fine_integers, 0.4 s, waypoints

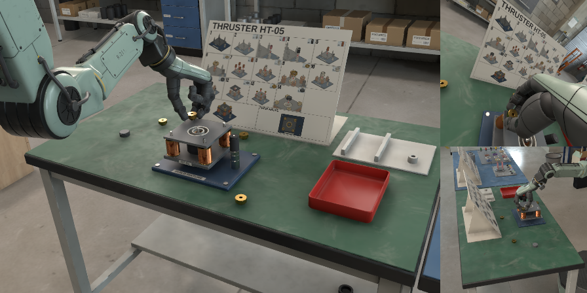R 577 209 112, 0 1 -100, 98 -19 0, 15, tips 21 40 148, 31 73 150, 8 76 150, -14 51 67. Base. Camera -84 -589 565, 61 64 -47, 71 -71 -5
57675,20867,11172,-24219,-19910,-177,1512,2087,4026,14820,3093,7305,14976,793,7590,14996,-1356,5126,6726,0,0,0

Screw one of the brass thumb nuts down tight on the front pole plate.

57638,20825,11166,-28934,-12238,-26,39,2109,5430,14402,2952,6600,14721,779,6503,14586,-1353,5134,6703,-23,0,2
